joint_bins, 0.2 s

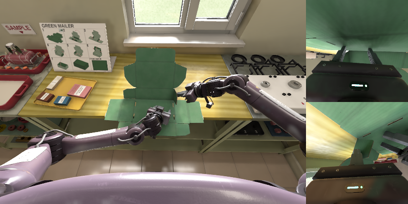R joints 42 55 -52 99 -49 -7 59, 559 -148 929, 41 56 -72, -81 59 0, 0. L joints 36 27 -84 105 18 -59 53, 491 -55 878, 74 -28 -61, 36 93 0, 68. Torso joints 767. Base. Head 0 54. Camera 124 -2 1468, 58 0 -81, 0 -100 0

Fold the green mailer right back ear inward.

126 120 127 140 131 96 154 1 128 128 129 128 126 127 128 158 128 128 128 128 128 128
